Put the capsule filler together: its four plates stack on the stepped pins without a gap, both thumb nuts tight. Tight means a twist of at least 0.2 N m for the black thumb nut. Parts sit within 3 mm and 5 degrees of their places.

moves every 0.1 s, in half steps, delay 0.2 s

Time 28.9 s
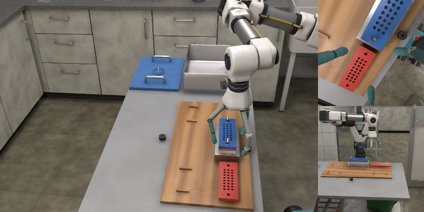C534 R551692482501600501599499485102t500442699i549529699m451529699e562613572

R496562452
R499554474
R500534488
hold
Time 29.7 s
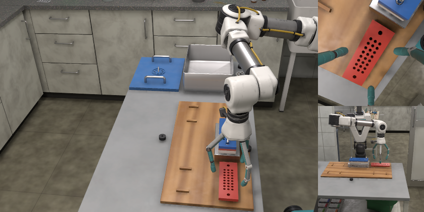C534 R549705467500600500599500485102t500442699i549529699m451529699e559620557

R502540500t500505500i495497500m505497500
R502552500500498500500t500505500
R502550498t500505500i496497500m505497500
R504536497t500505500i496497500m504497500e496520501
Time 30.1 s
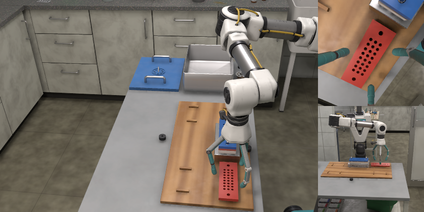C534 R549709467500600500599500485094t500446699i546527699m454527699e558622557

R504522497t500505500i496497500m504497500e498510498
Rt500505500i496498500m504497500e498504502
R502504498t500505500i496498500m504498500
Rt500505500i496498500m504498500
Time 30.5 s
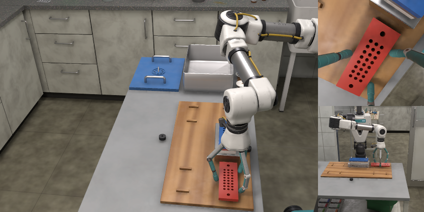C534 R549715467500600500599500486082t500452699i541524699m459523699e558625557

Rt500499500i496497500m504498500
Rt500499500i496497500m499500500
Ri496497500m499500500
Ri494496500
Ri490494500
Rt500504500i497497500m505497500
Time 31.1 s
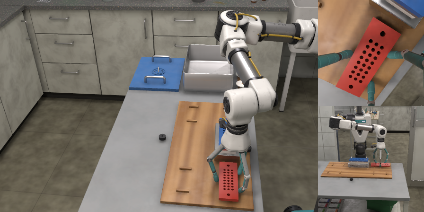C534 R549715467500600500599500486076t500453699i536522699m462522699e557625556

Rt500512498i494494498m512493498
Rt500519497i488490496m519489496
Ri486488496m514489497
R502496500i488487496m508489498
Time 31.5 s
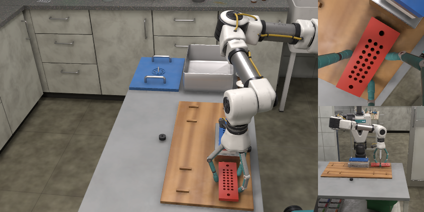C534 R549715467500600500599500486071t500453700i531520700m464521699e557625556

R502484500t500515498i490486497m504489499
R502466500i491485497m504488499
R502434498i492485497
R502408500e510452510
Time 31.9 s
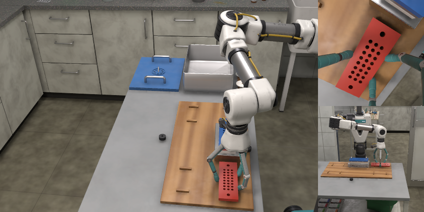C534 R549715467500600500599500486064t500454699i528520698m471520698e558625557

R503394508i494484497m505489498e513444514
R506396521
R509420539i494484497m503489498
R509448551
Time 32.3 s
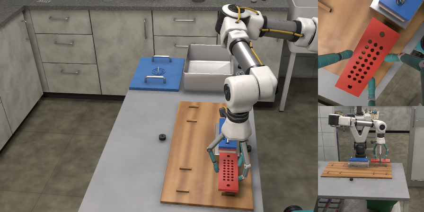C534 R549703467500600500599500485064t500453699i528519699m471519699e559619558

R507472541
R505486526i495485497m501489499
hold
hold
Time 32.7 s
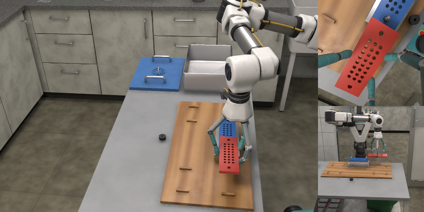C534 R550693474500600500599500486064t500452699i529518699m471518698e560614565

hold
R506498521i496486498m501488499
R511498549e507496552
R515500585e515494585
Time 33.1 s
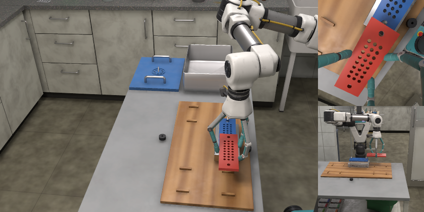C534 R550693475500600500599500486064t500452699i529517698m470517699e561614566

R517500609
R520500622
R520500624
R520500616
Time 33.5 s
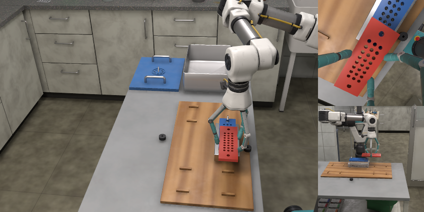C534 R552693488500600500599500486064t500452699i528517698m470517699e563613577

R518500600e540508599
R516500578e536502577
R512498557
R508498533
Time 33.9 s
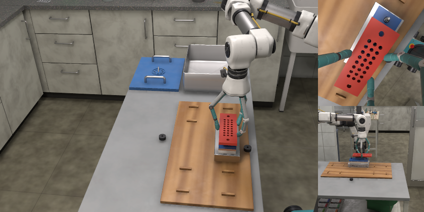C534 R554693507500600500599500486064t500452699i528517698m470517699e568615595

hold
hold
hold
hold
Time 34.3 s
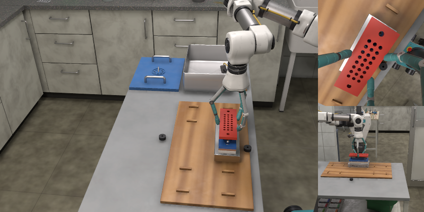C534 R555693513500600500599500486064t500452699i528517698m470517699e572614602

R502506500498500502500
R504512499496498503500
R504522501
R504528499
R502532500498500500500
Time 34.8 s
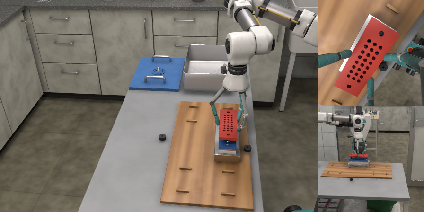C534 R555695513499600499599500486064t500452699i528517698m470517699e572615603

R502530498
R502526498
R502518498
hold
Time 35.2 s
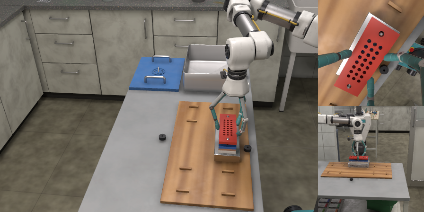C534 R555700513499600498599500486064t500452699i528517698m470517699e572618604

hold
hold
Rt500514499i495491499m501493499
Rt500505500i499496500m500497500
R502498498t500499500i501500500m499500500
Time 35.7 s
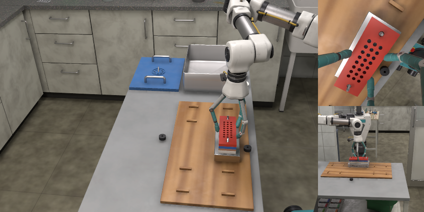C534 R555702513499600498599500486065t500451699i528518699m470517699e571620604

R502494498t500499500i502500500m499500500
R500478498t500499500i502501500m498501500
R500460498t500498500i503501500m497501500
R498444498t500495500i507503500m493504500
R500442498t500492500i516508500m485508500e511470502
R500456498t500495500m488507500e509476503
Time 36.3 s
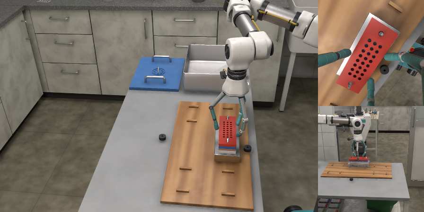C534 R555698513499600498599500486071t500448699i531519699m467519699e572619604

Rt500499500i508504500
Rt500503500
Rt500504501i501500501
hold
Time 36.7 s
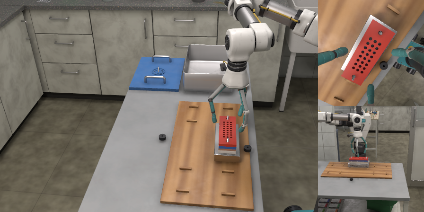C534 R555692513499600498599500486096t500442699i546527699m454526699e573614604

Rt500502500
R504498497500502500500t500502500i497498500m503499501
R517498491500518500500t500507500i493496500m508496501
R531500482500538500500t500512500i490494500m511494500
R546508474502564500500t500512500i490494500m510494500
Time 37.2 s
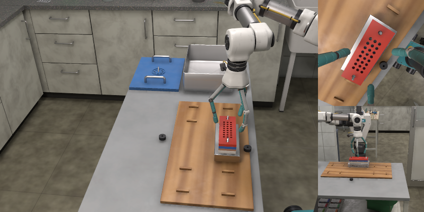C534 R555692513499600498599500486093t500447700i546526700m455526699e573614604

R554516470502584500500t500512500i490494500m511494500e494480475
R554528470502598500500t500512500i489494500m510494500e493478471
R548538473502602498500t500513500i489494500m510494500
R541550479502602498500t500504499i495497499m505497499
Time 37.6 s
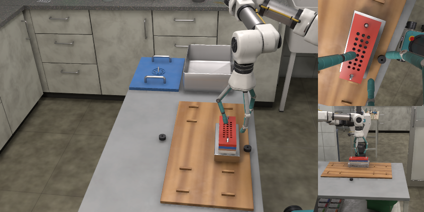C534 R559693510499600498594500465067t500460700i535520700m466519700e572612601

R531558482502594498500t500509498i489494497m512493497
R522558488500568498500t500502500i499499500m501499500
R513548494500540500500t500506499i494496499m506497499
R508532497t500498501i503502502m495503502
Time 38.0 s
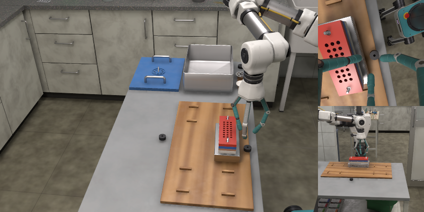C534 R567700506500600500557500418038t500474699i522513698m479512698e570611596

hold
R502504498500502500500t500497501
Rm499501500
hold
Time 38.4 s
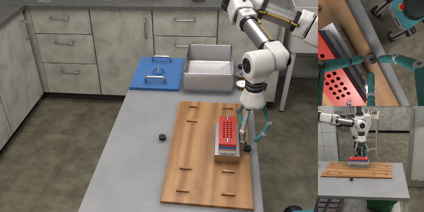C534 R568707506500600500542500409036t500475699i521512700m479512700e568614595

hold
R504518497
R504536497
R504548497
R502544498e493522497
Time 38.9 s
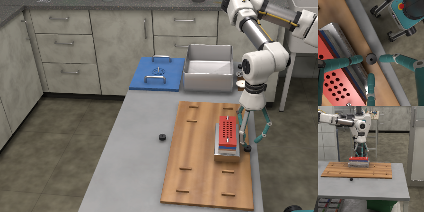C534 R568708506500600500541500409038t500474700i522513700m478513700e568614595

R502532498e496516501
R502520500
R502512500
hold
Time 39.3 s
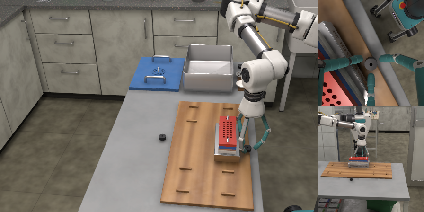C534 R568715506500600500541500409038t500474700i522513700m478513700e567618594

R502500498
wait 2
Rt500506500i494497500m505497500
Rt500511500i490494500m510494500
Rt500512500i489493500m511494500
